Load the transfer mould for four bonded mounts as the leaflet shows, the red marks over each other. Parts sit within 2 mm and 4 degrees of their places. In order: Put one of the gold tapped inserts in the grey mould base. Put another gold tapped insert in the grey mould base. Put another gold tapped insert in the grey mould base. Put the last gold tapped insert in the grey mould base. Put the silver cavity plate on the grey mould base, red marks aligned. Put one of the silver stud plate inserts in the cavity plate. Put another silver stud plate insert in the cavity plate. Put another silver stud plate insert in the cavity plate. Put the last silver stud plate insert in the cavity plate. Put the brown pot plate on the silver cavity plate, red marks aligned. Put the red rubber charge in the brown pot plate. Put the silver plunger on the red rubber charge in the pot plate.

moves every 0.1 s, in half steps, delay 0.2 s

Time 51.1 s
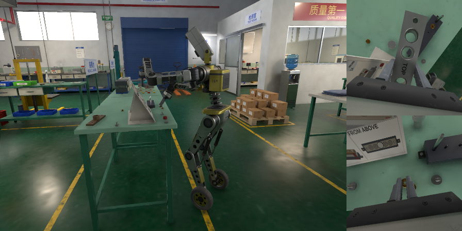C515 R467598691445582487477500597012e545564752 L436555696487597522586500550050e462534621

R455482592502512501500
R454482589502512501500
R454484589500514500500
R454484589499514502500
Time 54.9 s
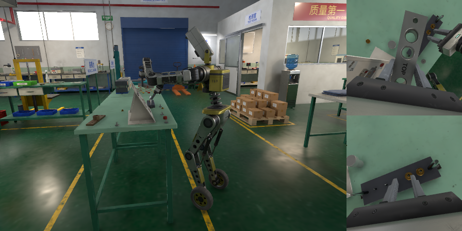C515 R445593741443582501502500600034e546554760 L436555696487597522586500550050e462534621

R569510416499500497500
R558512407
R547512402499502497500
R537510398499502497500
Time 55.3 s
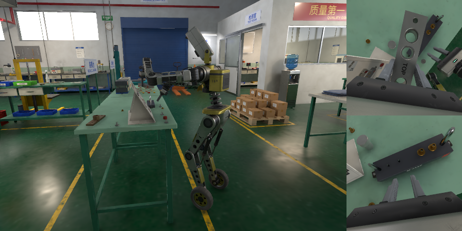C515 R461595725444583501503500600034e552560764 L436555696487597522586500550050e462534621

R530508403
R523508413499500497500
R517506433
R511504457
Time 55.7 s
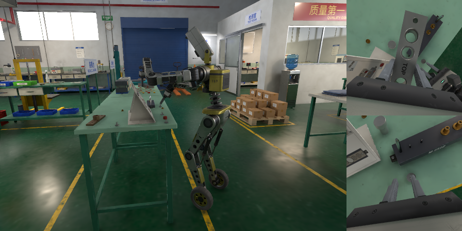C515 R469598705445584502504500600034e548564756 L436555696487597522586500550050e462533621

R507502478
hold
hold
hold
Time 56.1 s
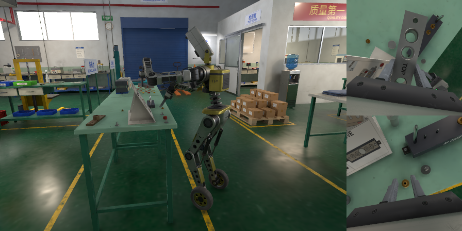C515 R471599695446584502504500600034e545565749 L436555696487597522586500550050e462533621

hold
hold
R503514499
R503526499502500501500
R503528499
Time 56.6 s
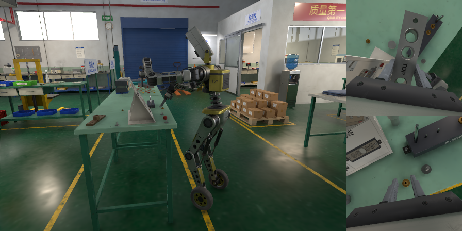C515 R471599694446584502504501600034e545565749 L436555696487597522586500550050e462533621

R503518499
hold
hold
R502498501500500500466
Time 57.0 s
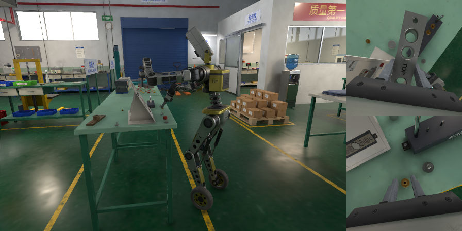C515 R471605694446584502504500600034e546568749 L436555696487597522586500550050e462533621

hold
hold
R501498498
hold
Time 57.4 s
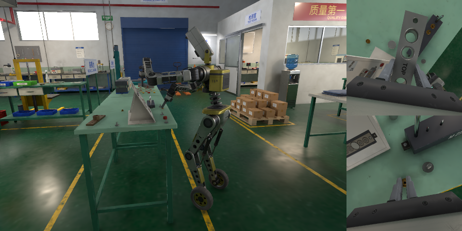C515 R471605695446584502504500600011e546568749 L436555696487597522586500550050e462533621

R501492498
R499486502
R485472519
R466462538500498500500
R449462557
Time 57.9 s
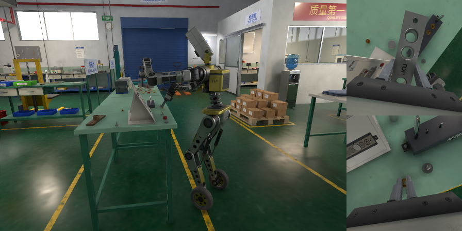C515 R471603695446584502504500600011e546567749 L436555696487597522586500550050e462533621

R437470569
R432474575
R432472575501498503500
R434472572
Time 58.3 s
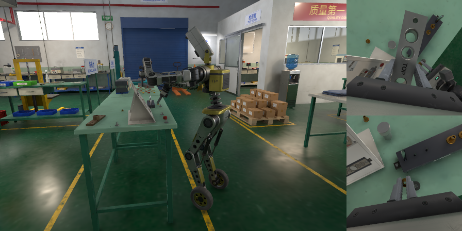C515 R459596707446584502503500600011e544561752 L436555696487597522586500550050e462533621

R437476569500498500500
R450488556
R464500541
R481510521501500503500
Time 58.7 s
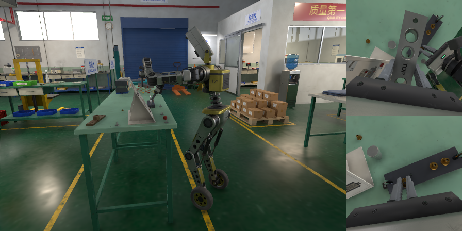C515 R445591723446584501501500600011e540554752 L436555696487597522586500550050e462533621

R494514506
R502512501
hold
hold
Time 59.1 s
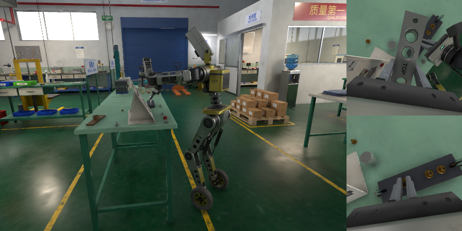C515 R441594726446584501501500600011e539553751 L436555696487597522586500550050e462533621

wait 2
R504502498
R504508498
R503514499
R500518500
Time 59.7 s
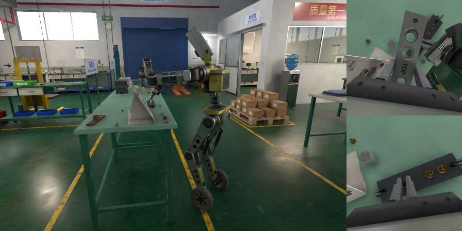C515 R441595726446584501501500600011e539553751 L436555696487597522586500550050e462533621

R501516498
R503512499
R503506499
hold
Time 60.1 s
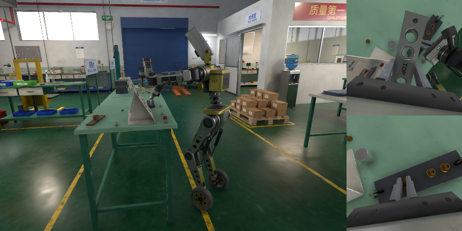C515 R441598726446584501501500600011e539555750 L436555696487597522586500550050e462533621

hold
R503502499501500498511
hold
hold
hold
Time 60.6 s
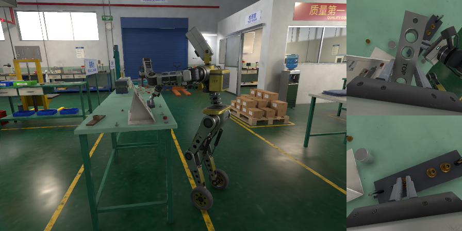C515 R441598726446584501501500600013e539555750 L436555696487597522586500550050e462533621

R503490499 L516486489
R502476501 L538486475
R510460507499502502528 L555488459
R526450519499506502500 L563488455
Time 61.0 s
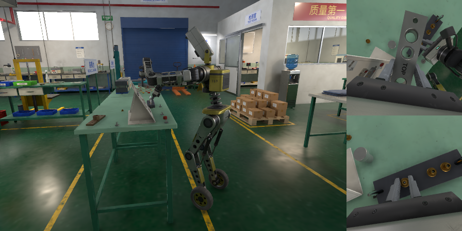C515 R441599726446584501501500600022e539555750 L437555696487597522586500550050e462534620

R544448535499510502500e529498547 L553488463
R559450548501512503500e541502558 L537488476
R570454555502514501500e549502560 L518486488
R571456556500514500500 L509488494
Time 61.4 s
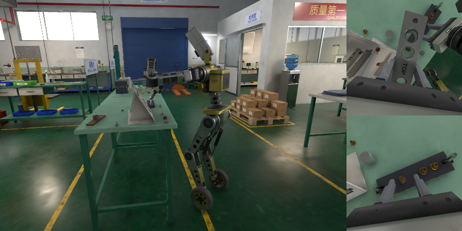C515 R446589730445584503505500600050e542553756 L448555687487597522586500550050e463535611

R572456554500516500500
R572456554501518503500
R566458552501516503500
R557464544500514500500
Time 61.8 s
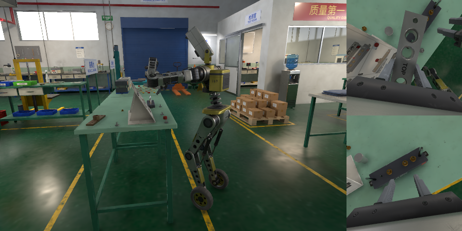C515 R460580742445583509516500599050e553553769 L451555686487597522586500550050e464535609

R543472533500510500500
R527482520500506500500
R515492510
R507496504
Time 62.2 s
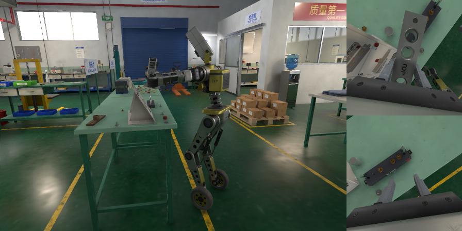C515 R472572751445582515526500597050e562551776 L450555686487597522586500550050e464535609

hold
hold
hold
hold
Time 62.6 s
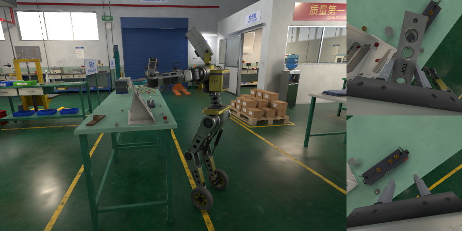C515 R474571753445582515527500596050e563551777 L450555686487597522586500550050e464535609

R501498498
R502500497
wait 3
B496500496
B486500483
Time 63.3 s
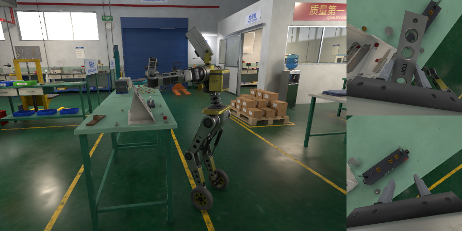C515 R474571752445582515527500596050e563551777 L450555686487597522586500550050e464535610

R503496499 B472501466
R507494500 L509484501 B458502450
L509484501 B449503439
R507496500 B445503434
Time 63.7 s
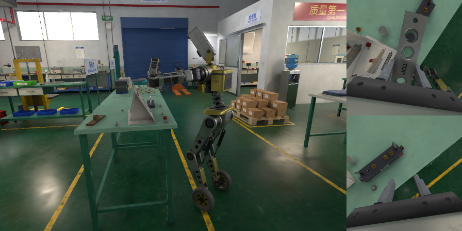C515 R486572755447583519533500594050e573551774 L458555690489597523590500545050e465535612

B447503435
R501500498500502500500 B453502443
B464502456
B478501473
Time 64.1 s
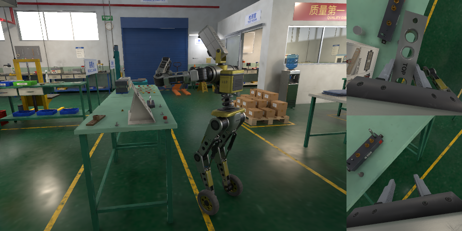C515 R522571756451582529550500586050e611551759 L483555697493597525596500527050e475535620

R497500501 L497490498 B493501488
R494502501500498500500 L497490498 B507500490
B520500481
R503502502500500500500 B531499467
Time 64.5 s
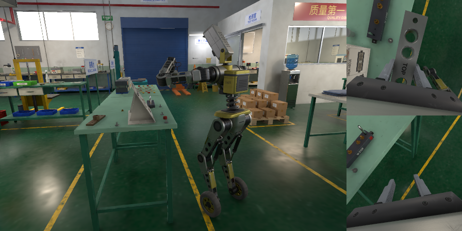C515 R535571754453582533557500582050e628551749 L492555699495597525598500520050e479535623

B540498454
R503500502 L502490504 B549497443
L503488502 B556496434
L503488502 B562496428
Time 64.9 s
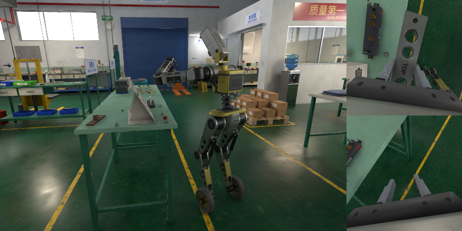C515 R540571773457582537565500576050e631551756 L491555722497597526600500509050e472535643

R503500502 B565496424
B567495422
B566495423
B564495426
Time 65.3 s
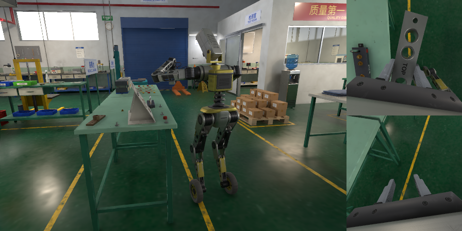C515 R558571807466582546580500560050e642551771 L499555769503597526599500488050e463535693

B559496431
B552497438
B544498448
B535498459
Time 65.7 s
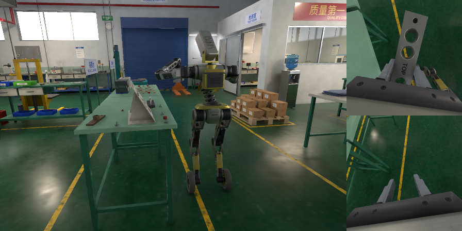C515 R582572837476582552591500542050e657551783 L516555812508597524594500467050e466535747

R499496494 B525499472
L497486493 B513500485
R496496495 L495486492 B506500498
B509500511
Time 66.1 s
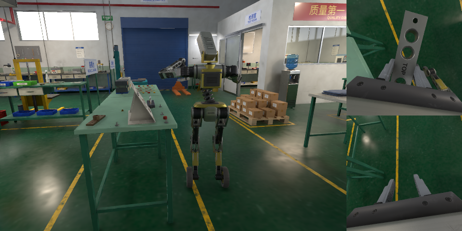C515 R597572850482582554595500531050e667551789 L529555832511597523590500456050e472535777

B519501524
L499490502 B531501535
R498502503 B541502546
L497490498 B550502556
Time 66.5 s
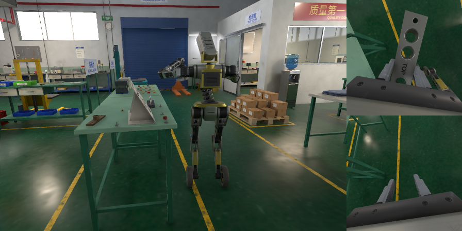C515 R591571855480582553594500535050e665551796 L524555834510597524592500460050e471535779

R498498499 B557503564
B563504570
B566505575
R498498499 L499488497 B568505579
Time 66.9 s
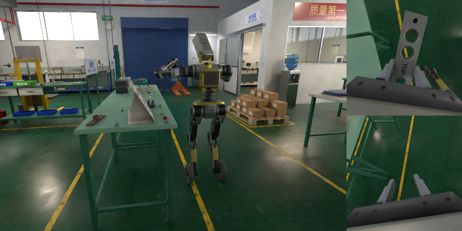C515 R565571877471582549586500551050e650551828 L502555844506597525597500477050e461535780

B569505580
B568505578
B565505574
B561504569
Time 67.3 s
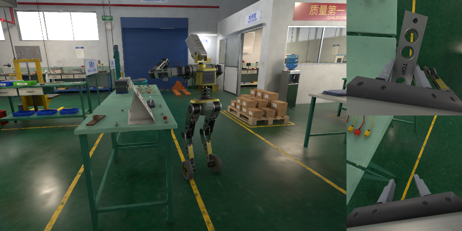C515 R525571897461582541572500569050e619551869 L471555851500597526600500500050e446535779

B555503563
R504498498 B547502555
B538502544
B529501533
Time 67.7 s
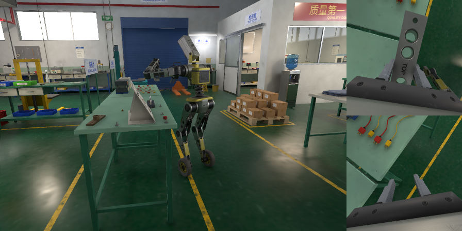C515 R487571908454582532557500582050e584550899 L444555852495597525598500520050e433535776

R506498499 L506486499 B519501521
B508500510
R507496500 B501500506
B499500510
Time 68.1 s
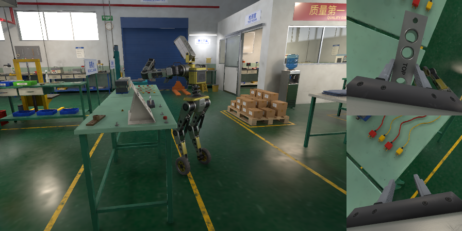C515 R470572910451582528550500587050e564551912 L432555851493597525596500528050e427535773

B499500519
R497500498 B500500528
B500500537
B500500545
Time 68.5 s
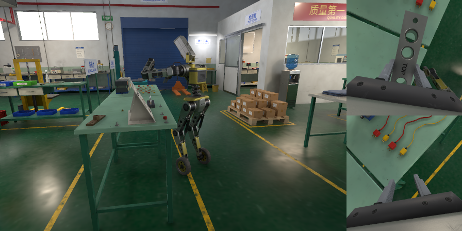C515 R467571906450582526546500589050e561551912 L431555846492597524595500532050e428535770

L502488497 B499500552
B499499558
R501498498 L502488497 B499499564
B499500570
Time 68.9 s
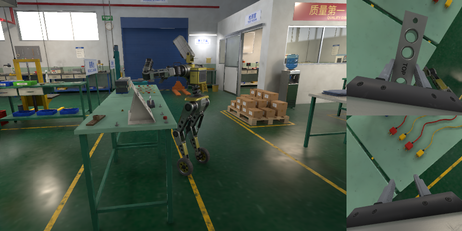C515 R453571893447582519533500594050e546551912 L426555828488597523589500545050e433535754

L502488497 B499500575
R502498497 B499500578
B499500581
B499500583
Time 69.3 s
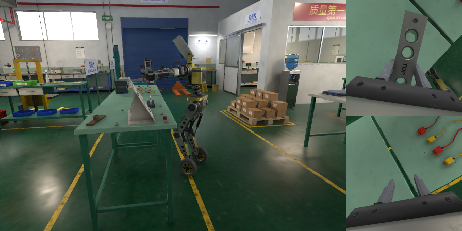C515 R435571870444582507513500599050e524551908 L422555800484597520578500563050e445535730

B498500584
B498500585
B499500584
B499500582
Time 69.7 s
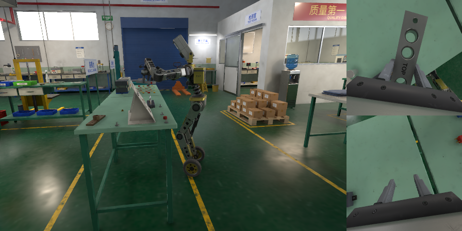C515 R422571839444582494488500599050e498551898 L426555769479597516560500580050e465535706

B499500580
B498500577
B498500572
B499500567
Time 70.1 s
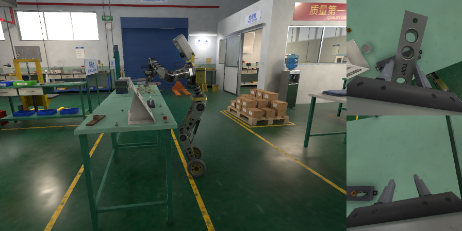C515 R417571806447582480465500594050e476551881 L438555739476597510539500592050e491535687

B499500562
B499500555
B499500548
R502498504 L502486504 B500500541
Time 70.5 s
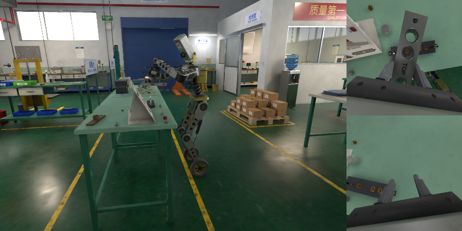C515 R418571779452582470447500585050e461551864 L452555718475597505521500598050e515535677

B500500533
B500500524
R501498503 B499500516
R500498504 L501488503 B500500508
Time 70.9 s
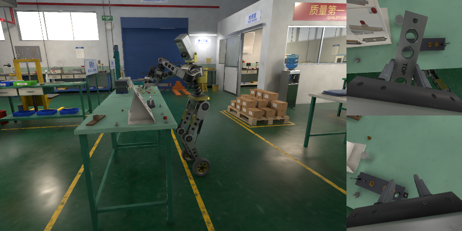C515 R421571764455582465438500578050e454551852 L462555707474597502510500600050e530535673

B505500509
B517500522
B531501541
R500502496 L500490496 B542502555
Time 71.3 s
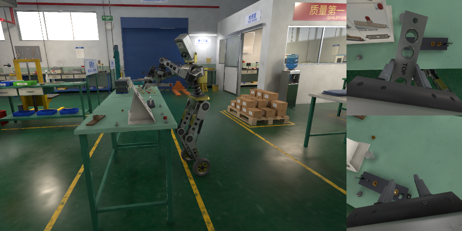C515 R422571760456582463435500576050e452551849 L464555704474597501506500600050e534535672

R500502496 L502490497 B547502562
B547502563
B542502557
L503488502 B533502544
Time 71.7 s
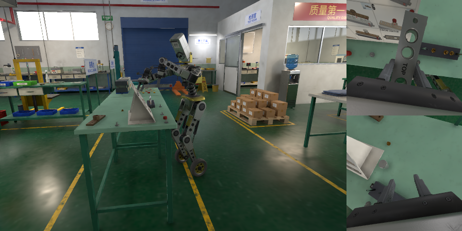C515 R413571731463582457424500565050e431551827 L464555683474597497490500599050e538535664

B520501527
hold
R502496508 L502484508
hold
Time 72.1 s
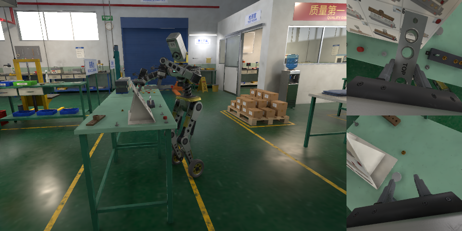C515 R410572710468583453417500555050e415551804 L467555668475597495479500598050e543535658

hold
hold
hold
hold
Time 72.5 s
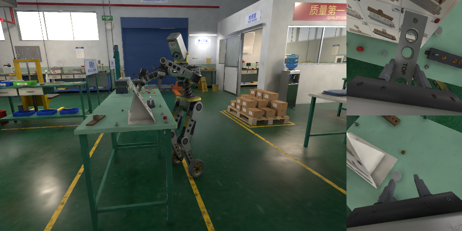C515 R411571712468582453417500556050e415551804 L467555669475597494479500598050e543535658

R478514490497500501484
R450530477496500502500
R433544464495500504500
R429550452492500505500
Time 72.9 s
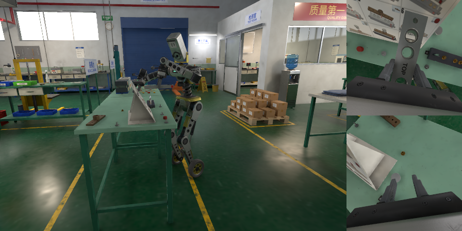C515 R407573710468582452417500556034e415551804 L467555669475597494479500598050e543535658

R434556440491500506500
R441556433491500506500
R452556424491500506500
R459554419491500506500
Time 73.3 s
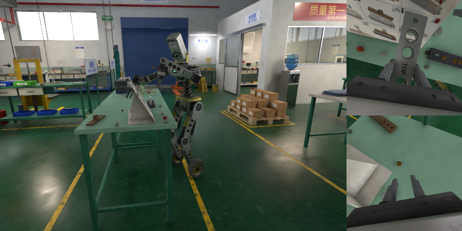C515 R393585699466578448417500556034e417554800 L467555669475597494479500598050e543535658

R473548420492500505500
R484538430494502506500
R494524451
R497512472496500502500
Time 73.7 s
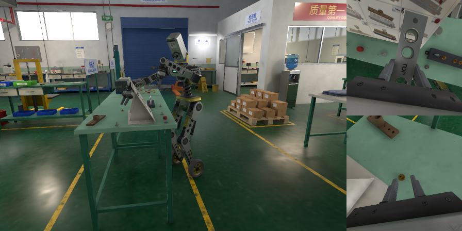C515 R385596682463575445417501556034e425555784 L467555669475597494479500598050e543535658

R499502487
hold
R503496499499500502500
hold
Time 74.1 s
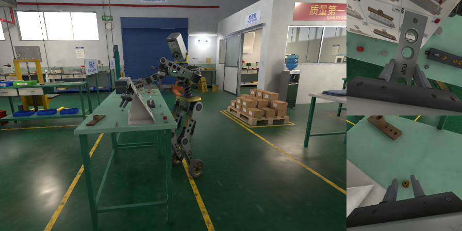C515 R385599677462573444417500556034e431553775 L467555669475597494479500598050e543535658

hold
hold
R499514502
R499526502
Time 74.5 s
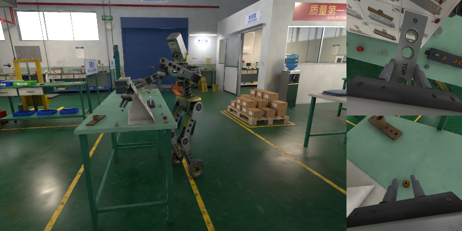C515 R385599676462573443417500556034e431553775 L467555669475597494479500598050e543535658

R502528501
R502516501
R502508501
hold
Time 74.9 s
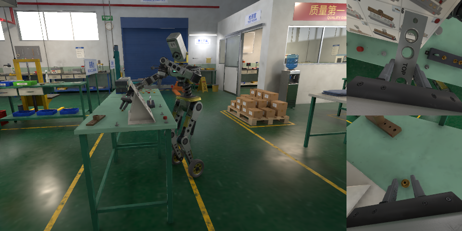C515 R384604676462573444417500556034e432555774 L467555669475597494479500598050e543535658

hold
R501498503500500500466
hold
hold
